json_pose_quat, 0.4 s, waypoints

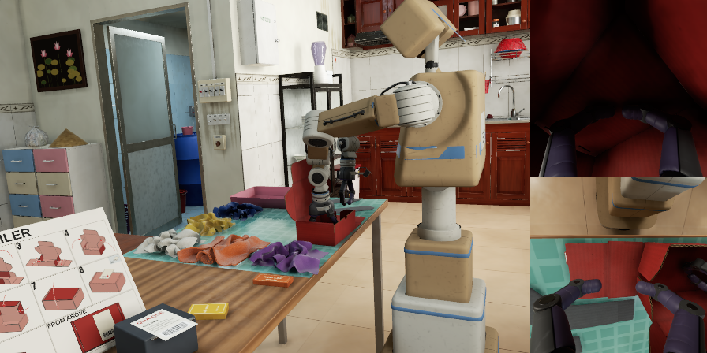R 360 -203 871, 1 17 -98, 2 98 17, 44, tips 0 -31 130, 0 30 131. L 388 -9 798, 5 -16 -99, 70 71 -8, 8, tips 0 12 125, 0 -12 128. Base. Camera -186 1484 1287, 46 -87 -16, -89 -46 -7
{"right": {"position": [0.360, -0.203, 0.871], "rotation": [0.002, 0.011, 0.996, 0.087], "gripper": 0.044, "thumb": [0.000, -0.031, 0.130], "index": [0.000, 0.030, 0.131]}, "left": {"position": [0.388, -0.009, 0.798], "rotation": [0.052, 0.374, 0.924, -0.065], "gripper": 0.008, "thumb": [0.000, 0.012, 0.125], "index": [0.000, -0.012, 0.128]}, "base": [0.000, 0.000, 0.000]}

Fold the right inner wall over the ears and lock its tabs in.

{"right": {"position": [0.357, -0.272, 0.857], "rotation": [0.002, 0.012, 0.996, 0.088], "index": [0.000, 0.031, 0.130]}, "left": {"position": [0.386, -0.010, 0.792], "rotation": [0.050, 0.373, 0.924, -0.068], "gripper": 0.014, "thumb": [0.000, 0.016, 0.130], "index": [0.000, -0.014, 0.130]}}
